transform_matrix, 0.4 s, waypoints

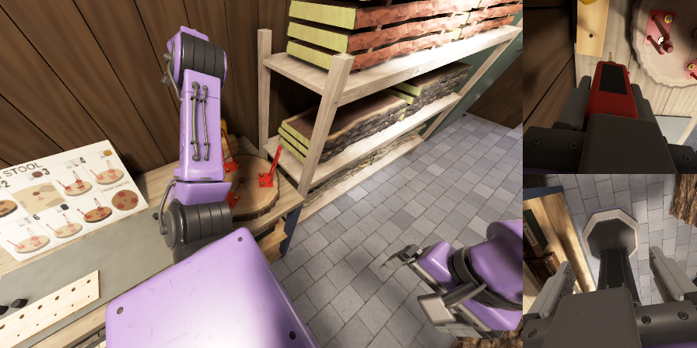R 357 -43 277, 0 0 -100, 0 -100 0, 94. L 232 771 295, -1 -1 -100, -8 -100 1, 46. Base. Head 58 49. Camera 92 68 664, 35 56 -75, 85 -53 0
right matrix: 1.000 -0.001 0.001 0.357 -0.001 -1.000 0.001 -0.043 0.001 -0.001 -1.000 0.277; gripper: 0.094
left matrix: 0.997 -0.081 -0.010 0.232 -0.081 -0.997 -0.014 0.771 -0.009 0.015 -1.000 0.295; gripper: 0.046
base: 0.000 0.000 0.000
head: 1.013 0.854

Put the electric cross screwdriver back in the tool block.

right matrix: 1.000 -0.001 0.001 0.357 -0.001 -1.000 0.000 -0.044 0.001 0.000 -1.000 0.276
left matrix: 0.999 -0.039 -0.005 0.246 -0.039 -0.999 -0.009 0.819 -0.004 0.009 -1.000 0.259; gripper: 0.036
base: 0.000 0.000 -0.001
